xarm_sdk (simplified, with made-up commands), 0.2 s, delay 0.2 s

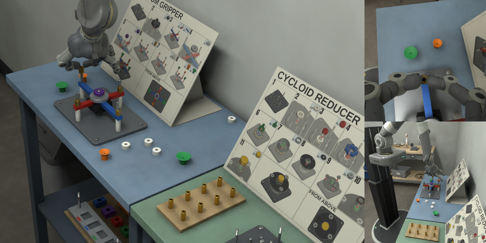R 398 253 117, -11 54 -84, 99 17 -2, 7, tips 0 -18 158, 30 102 173, 0 12 160, -30 102 172. Camera 224 -1316 962, 25 80 -55, 96 -27 5
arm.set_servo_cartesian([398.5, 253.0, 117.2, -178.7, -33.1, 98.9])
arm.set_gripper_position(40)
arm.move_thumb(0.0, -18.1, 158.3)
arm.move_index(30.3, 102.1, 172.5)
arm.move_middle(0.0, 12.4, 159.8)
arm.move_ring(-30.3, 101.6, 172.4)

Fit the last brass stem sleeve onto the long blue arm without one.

arm.set_servo_cartesian([398.7, 253.1, 108.1, -178.7, -33.2, 98.8])
arm.set_gripper_position(0)
arm.move_thumb(0.0, -14.6, 156.4)
arm.move_index(30.3, 102.6, 172.2)
arm.move_middle(0.0, 7.8, 157.2)
arm.move_ring(-30.3, 101.5, 172.5)
